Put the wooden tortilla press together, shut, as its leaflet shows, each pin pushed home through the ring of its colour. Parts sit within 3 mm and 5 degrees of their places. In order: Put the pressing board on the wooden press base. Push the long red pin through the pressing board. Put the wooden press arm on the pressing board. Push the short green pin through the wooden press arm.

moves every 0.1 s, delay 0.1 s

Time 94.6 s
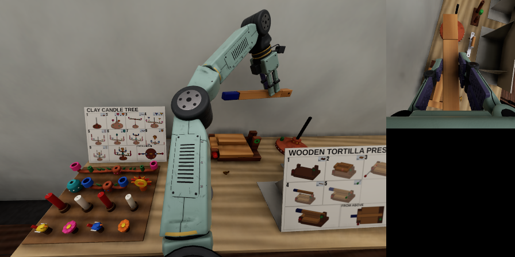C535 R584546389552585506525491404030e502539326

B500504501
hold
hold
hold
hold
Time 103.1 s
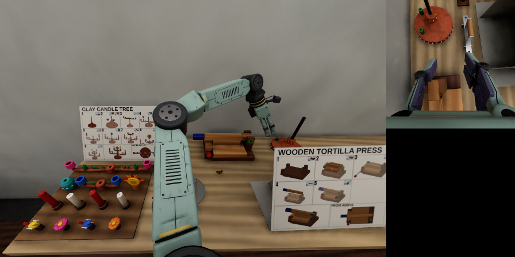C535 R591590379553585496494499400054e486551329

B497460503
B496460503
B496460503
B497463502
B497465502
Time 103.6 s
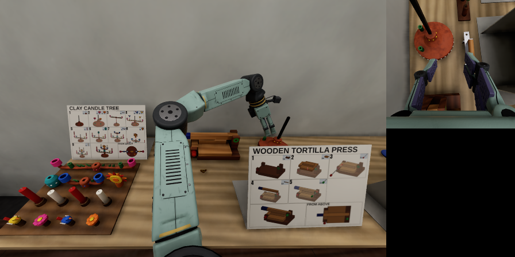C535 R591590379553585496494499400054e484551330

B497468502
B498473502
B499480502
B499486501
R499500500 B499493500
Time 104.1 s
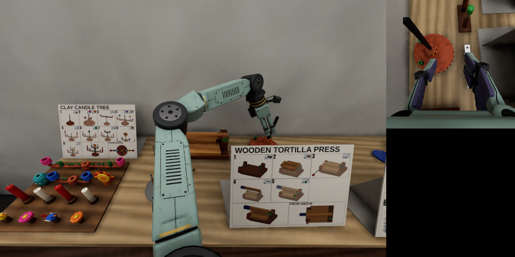C535 R591590379553585496494499400054e485551329

hold
hold
hold
hold
hold
R501501500
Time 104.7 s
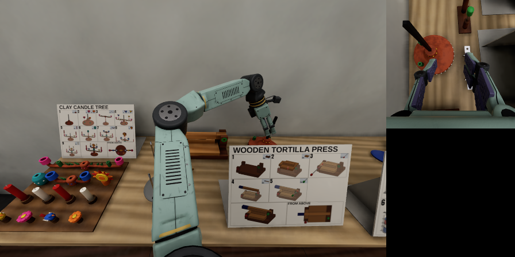C535 R591590379553585496494499400054e485551329

R504503498500501498500
R511506496499503496500
R517510493499504494500e503522508
R524513490498505491500e504531510
R528515487498506489500e504537510
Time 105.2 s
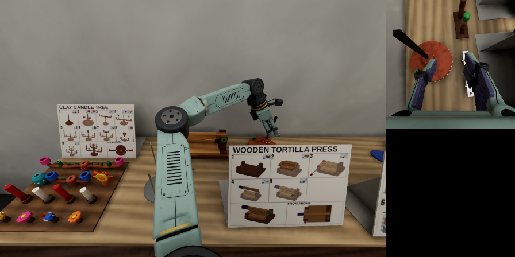C535 R597594377558581492490498401054e486556331

R532514485498507487500e506542509
R533513483498507485500e507546508
R533513483497506484500e507550505
R530512484497504484500
R528510485497503485500e508550499
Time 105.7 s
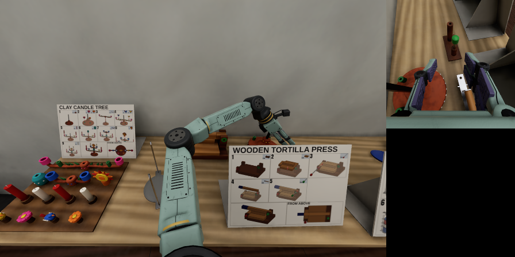C535 R614601368576563481478498403054e490578336

R524507487498502486500e510550497
R520507489498501487500e510543496
R514505492498500489500e505532495
R510503494498500492500e505525495
R507502496499500495500
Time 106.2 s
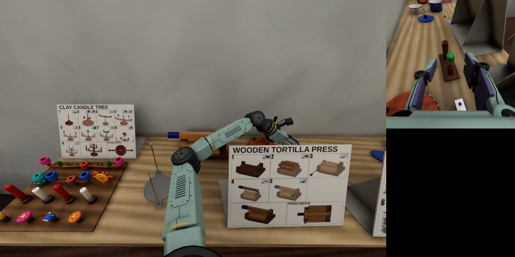C535 R624604363587545478475500403054e494601334

hold
hold
hold
hold
R511507498499500500488
R521513496
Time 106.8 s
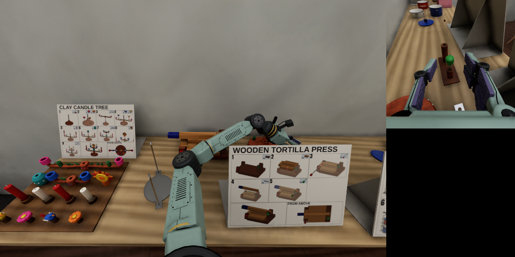C535 R626605362589541477475500403054e495605333

R526517494
R523516495
R518512495
R512508497
R507505498
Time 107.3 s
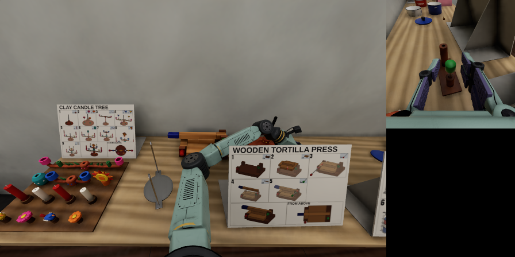C535 R637612360588540477475499403042e504607333

hold
R500500500
hold
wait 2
R500499500500500500460
R500499500500501500460
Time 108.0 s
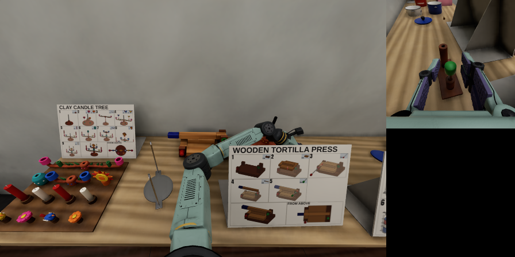C535 R639613359589540477475499403042e506607333

R500499500500501500460
hold
hold
hold
R500498500
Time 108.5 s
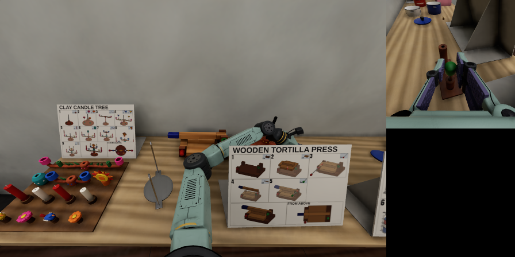C535 R639613359588540476474499403022e506607333

R500490500
R500480500
R500472500
R499467500501500500500
R495461502506499500500
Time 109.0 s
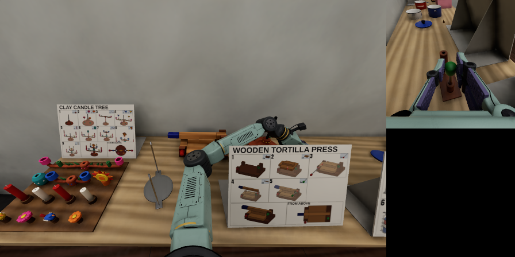C535 R639606359588540476474499403022e506603334

R490456505511499500500
R483454506513500501500
R477454507513500502500
R472456507512499503500
R468457508512499504500
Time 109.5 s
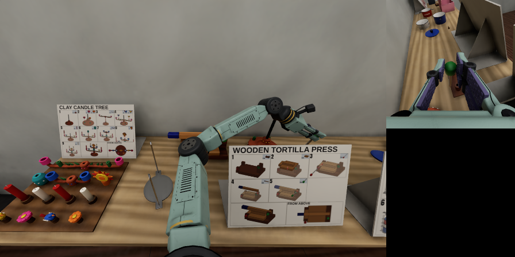C535 R632583362588545485475517405022e501588336

R466459507511500505500
R466462507511500506500
R463463508511500507500
R461465507511500507500
R459466507511500507500
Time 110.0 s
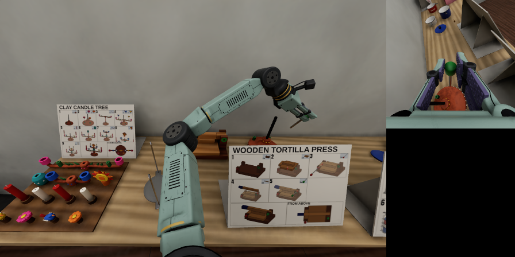C535 R613561366583556497474534410022e490570335

R458468506511501508500
R459474505511502508500
R461479505511502507500
R469487504510502506500
R479493502508503504500
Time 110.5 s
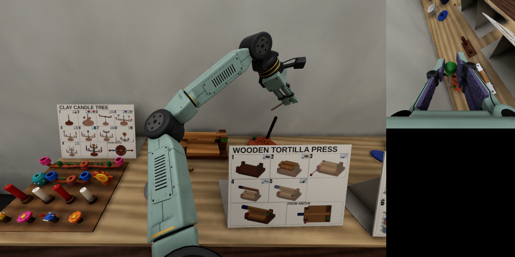C535 R591546368575566508467548419022e479557330

R490498501
hold
R500501500500500500500
hold
R500500500
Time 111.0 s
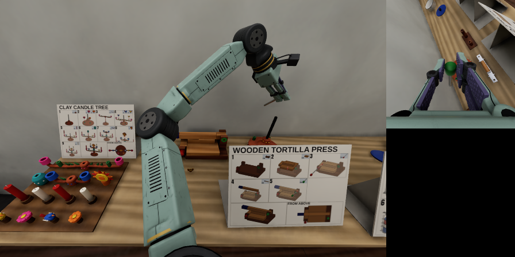C535 R585544369573568511463553424022e476555328

hold
R499501501501500501500
R494506504502501502500
R487512507504502502500e487501496
R480519511507503503500e478500492
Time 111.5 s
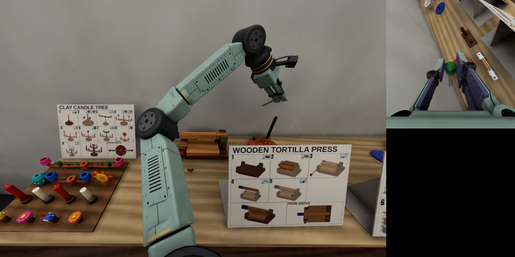C535 R584546370571569512461554425022e475555328

R473525512509504505500e472499488
R468532511511505506500e467500485
R464537510513506506500e462501481
R461540507514508506500e459501477
R458543503515509506500e457503473
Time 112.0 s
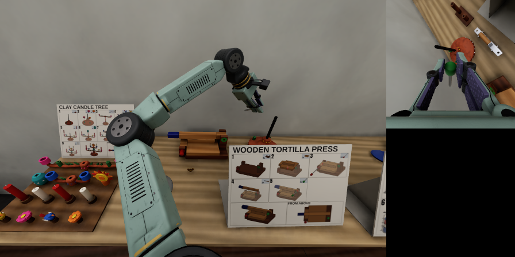C535 R568562376567572520450563441022e459555321

R456546499515509506500e456503468
R456547494516509506500e457503464
R459545488515509505500e460503461
R462542484514509505500e464503460
R463540481514508504500e467504458
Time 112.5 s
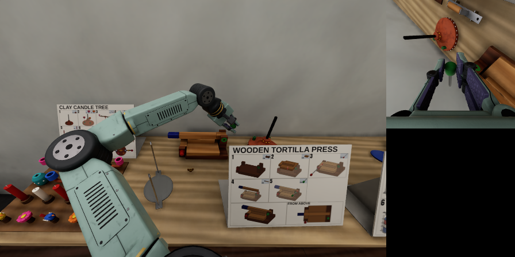C535 R545587372563571530435570470022e436557303

R469534479513507503500e472503459
R474531478511507502500e477503462
R478527478509506502500e482503466
R482521480508505501500e485503469
R488515483506503501500e490500476
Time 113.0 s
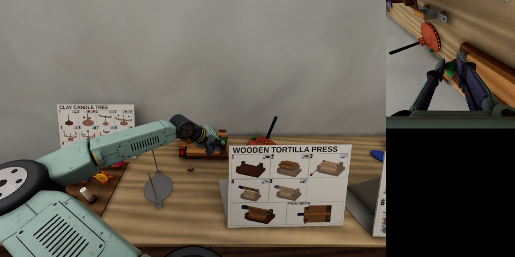C535 R531604361565566538430571494022e422559282

R492511487504502501500e494499483
R495506493e497500491
R498503498e499500497
R500501500500501500500
R500500500
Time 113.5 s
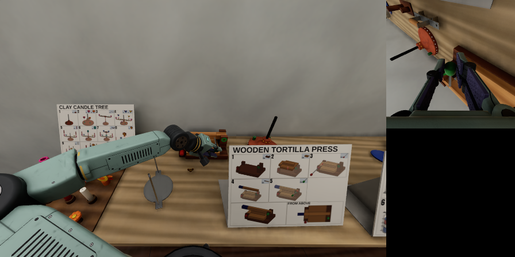C535 R527608356565565539429571500022e419559274

hold
R502500500
R512504501500499500500
R523509502500498500500
R528511503500498499500e516483525
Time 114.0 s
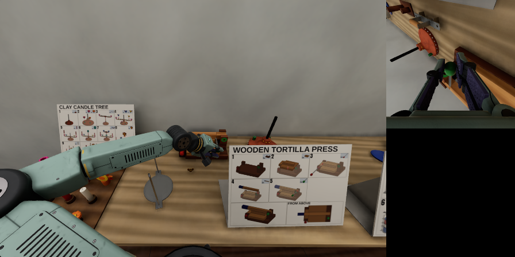C535 R531609357565565539430571500022e420558275

R526510503e512498525
R521508502e510504522
R514506501e509501515
R507503500e505498507
Re502499502
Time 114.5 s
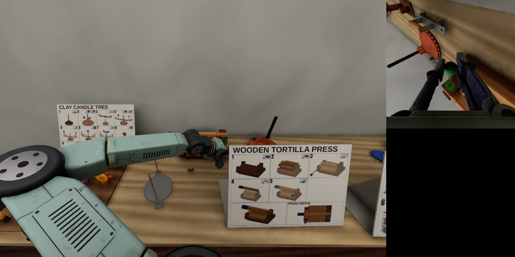C535 R542613358565564540430571499022e426555287

hold
R500500500
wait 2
R500500505499499500500
R499501509
R499501511
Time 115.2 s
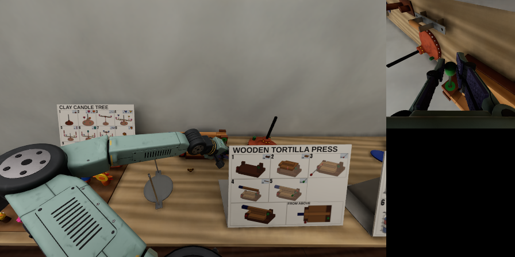C535 R542613359565564540430572498022e427555288

R500500510
R500500511
R500500511
R500500510
R500500510
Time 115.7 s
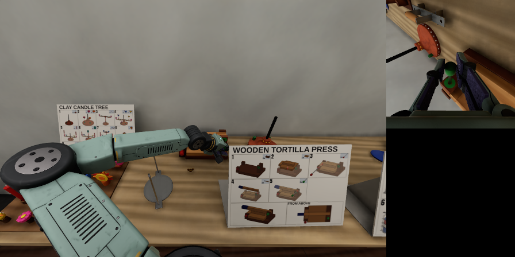C535 R542614365565565540430572498022e428557291

hold
hold
hold
hold
hold
R499500509500500501500
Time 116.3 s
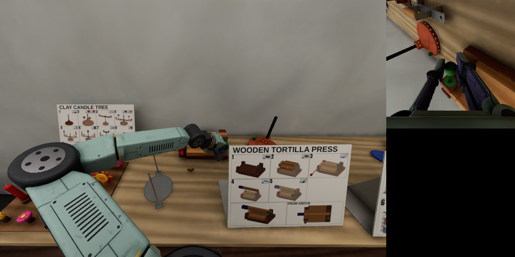C535 R542614367565565540430572498022e428558293

R499500516
R500500517
R500500513500500500500
R500500512
R500500512
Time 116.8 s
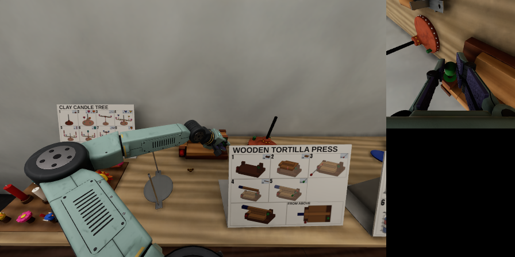C535 R542614374565565540430571498022e430561296

R500500512
R500500511
R500500506
hold
hold
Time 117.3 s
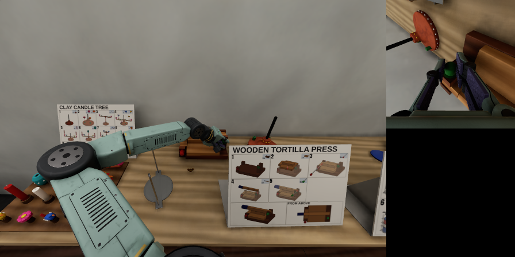C535 R542614378565565539429571498022e431563299

hold
R500500502501500500520
hold
R500500501
hold
hold
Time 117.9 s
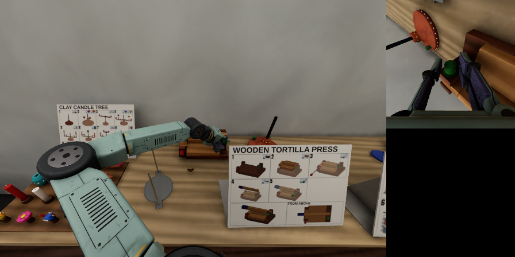C535 R542614378565565540429571499038e431563299

hold
R498499499
R492493491
R485485483500500500528
R478477478
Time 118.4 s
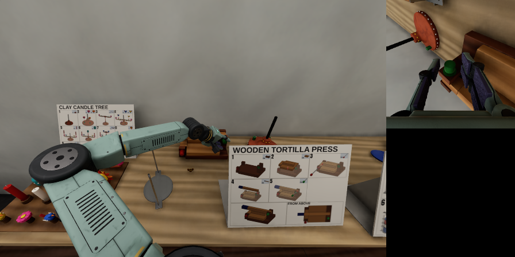C535 R539612376565565540429571499042e430563297

R473473477
R471471478
R471471480
R476476484
R482481489
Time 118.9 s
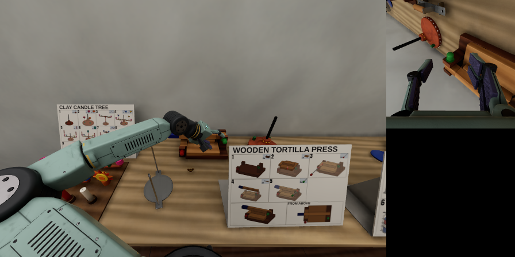C535 R527598365564565540429571499070e421562279

R490489494
hold
hold
hold
hold
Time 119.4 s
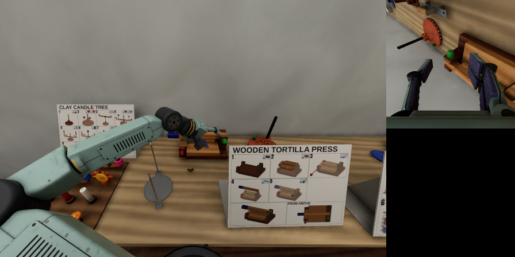C535 R522593362565565540429571499070e418563274

hold
hold
hold
hold
hold
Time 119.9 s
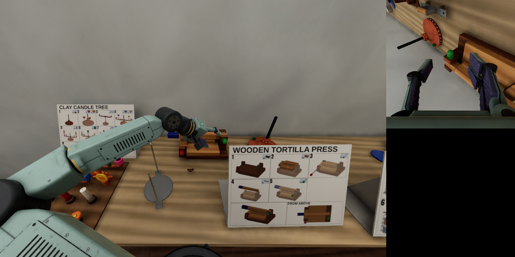C535 R522593362565565540429571499070e418563274

hold
hold
hold
hold
hold
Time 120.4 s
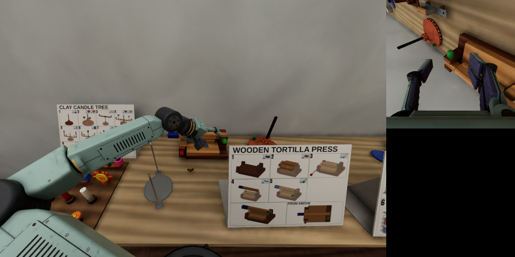C535 R522593362565565540429571499070e418563274

done
